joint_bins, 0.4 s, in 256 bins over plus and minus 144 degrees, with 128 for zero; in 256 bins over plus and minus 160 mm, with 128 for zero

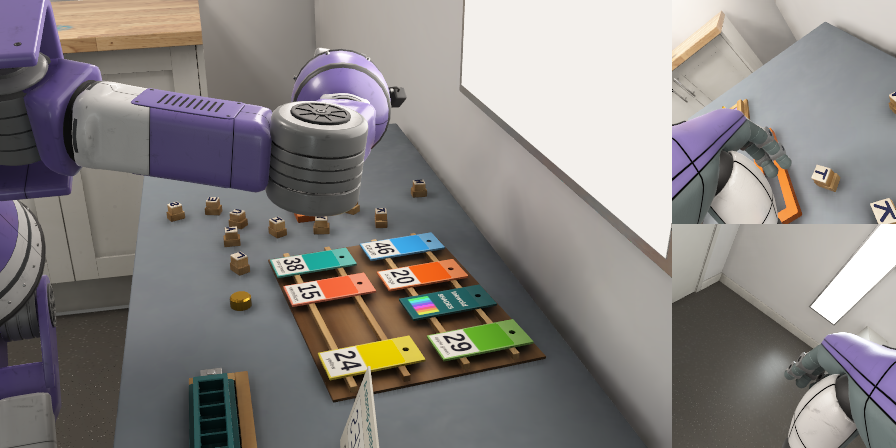R joints 154 26 -78 132 -86 100 -74, 355 -9 281, 0 0 -100, 100 0 0, 96, tips 15 -12 123, 21 106 124, 4 106 125, -13 107 122. L joints 104 63 107 107 -92 -55 16, -200 565 63, -1 0 -100, 100 7 -1, 62, tips 15 -8 125, 24 -85 126, 6 -86 125, -10 -40 66. Torso joints 356. Base. Camera 904 380 532, -89 15 -43, 18 98 -3

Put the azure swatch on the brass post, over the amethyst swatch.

128 128 128 128 128 128 128 255 128 128 128 128 128 128 128 128 128 128 128 128 127 119 124 123 121 121 145 167 128 128 128 128 128 128 128 128 128 128 128 128 128 128 128 128
